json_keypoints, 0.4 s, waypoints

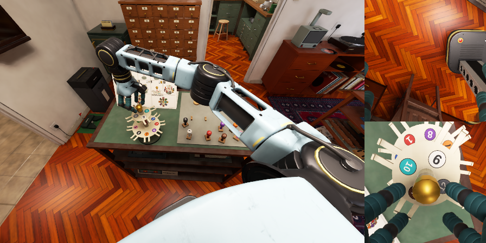R 562 -13 236, 0 -1 -100, -64 77 0, 39, tips 18 -27 131, 19 28 131, -19 27 131, -19 -27 131. L 292 450 398, 0 0 -100, 0 -100 0, 112, tips 19 66 131, 19 -66 131, -19 -66 131, -19 66 131. Base. Head -26 52. Camera 120 -30 623, 55 -27 -79, -44 -90 0
{"right": {"points": [562.2, -11.8, 355.6, 580.9, -35.5, 235.8, 543.0, 10.2, 235.5], "thumb": [18.3, -27.4, 130.8], "index": [18.6, 28.2, 130.9], "middle": [-18.6, 27.1, 130.8], "ring": [-18.6, -26.9, 130.9]}, "left": {"points": [292.5, 450.2, 518.3, 291.8, 384.6, 398.1, 292.1, 516.3, 398.4], "thumb": [18.6, 66.1, 131.0], "index": [18.6, -66.1, 131.0], "middle": [-18.6, -66.1, 131.0], "ring": [-18.6, 66.1, 131.0]}, "base": [0.0, 0.0, 0.000], "head": [-0.451, 0.916]}

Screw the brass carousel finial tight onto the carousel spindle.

{"right": {"points": [546.9, -4.4, 355.6, 576.6, -3.2, 235.6, 517.3, -7.1, 235.6], "thumb": [18.2, -27.3, 130.8], "index": [18.6, 27.9, 130.8], "middle": [-18.6, 26.9, 130.3], "ring": [-18.6, -27.2, 131.0]}, "left": {"points": [292.6, 450.1, 518.2, 291.8, 384.5, 398.1, 292.1, 516.2, 398.3]}}
